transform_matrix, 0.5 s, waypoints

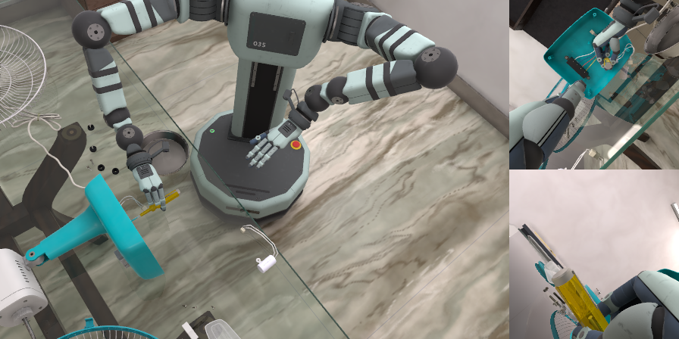R 575 -216 62, 56 38 -74, 62 40 68, 0, tips 14 35 103, 15 43 104, 5 38 52, -9 36 47. L 387 34 101, 23 -18 -96, -74 60 -29, 24, tips 47 -87 62, 23 -122 80, 4 -126 90, -15 -121 82. Camera 1059 -27 1133, -51 3 -86, -13 99 11
right matrix: -0.555 0.616 0.559 0.575 0.832 0.405 0.381 -0.216 0.008 0.676 -0.737 0.062; gripper: 0.000; thumb: 0.014 0.035 0.103; index: 0.015 0.043 0.104; middle: 0.005 0.038 0.052; ring: -0.009 0.036 0.047
left matrix: -0.631 -0.741 0.227 0.387 -0.775 0.605 -0.182 0.034 -0.003 -0.291 -0.957 0.101; gripper: 0.024; thumb: 0.047 -0.087 0.062; index: 0.023 -0.122 0.080; middle: 0.004 -0.126 0.090; ring: -0.015 -0.121 0.082

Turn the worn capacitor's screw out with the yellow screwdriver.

right matrix: -0.557 0.617 0.556 0.577 0.830 0.407 0.381 -0.216 0.009 0.674 -0.739 0.062; thumb: 0.018 0.060 0.090; index: 0.018 0.022 0.093
left matrix: -0.633 -0.740 0.228 0.387 -0.774 0.607 -0.181 0.035 -0.004 -0.291 -0.957 0.100; gripper: 0.023; thumb: 0.047 -0.087 0.063; middle: 0.004 -0.128 0.086
